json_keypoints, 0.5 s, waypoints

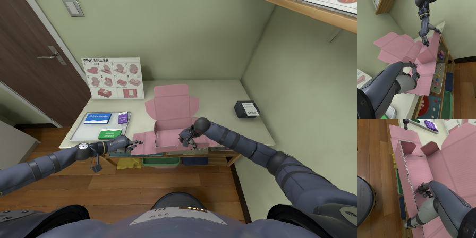R 437 -58 810, -18 -21 -96, 62 73 -28, 86, tips 15 -6 125, 21 95 125, 4 96 125, -12 91 122, -27 91 108. L 407 261 818, 15 -30 -94, -59 74 -33, 0, tips 32 -78 95, 29 -109 121, 5 -41 64, -10 -38 59, -22 -38 55. Base. Head 0 52. Camera 124 0 1449, 62 0 -79, 0 -100 0
{"right": {"points": [458.3, -32.9, 925.6, 403.7, -97.2, 825.0, 470.1, -19.5, 795.6], "thumb": [15.1, -5.8, 124.6], "index": [20.6, 95.1, 125.4], "middle": [4.3, 96.0, 124.9], "ring": [-12.2, 91.2, 121.8], "little": [-27.3, 91.4, 108.4]}, "left": {"points": [388.5, 297.7, 930.8, 401.0, 268.9, 814.6, 412.7, 254.1, 821.2], "thumb": [32.5, -78.3, 94.8], "index": [28.8, -109.3, 121.4], "middle": [5.0, -40.5, 63.5], "ring": [-9.6, -37.7, 58.6], "little": [-21.7, -37.8, 54.6]}, "base": [0.0, 0.0, 0.000], "head": [-0.001, 0.907]}

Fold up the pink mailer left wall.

{"right": {"points": [458.6, -32.8, 922.0, 402.8, -98.4, 822.8, 469.1, -20.7, 791.6], "thumb": [14.6, -5.5, 124.7], "index": [20.7, 95.8, 125.3], "middle": [4.3, 96.3, 125.3], "ring": [-12.3, 91.7, 121.7], "little": [-27.6, 92.8, 107.7]}, "left": {"points": [334.5, 338.0, 884.6, 367.1, 279.2, 784.8, 374.6, 265.5, 797.3], "thumb": [32.5, -78.2, 94.9], "middle": [5.0, -40.6, 63.4], "ring": [-9.8, -37.6, 59.2], "little": [-21.6, -37.9, 54.8]}, "base": [-0.1, 0.0, 0.000], "head": [-0.003, 0.907]}
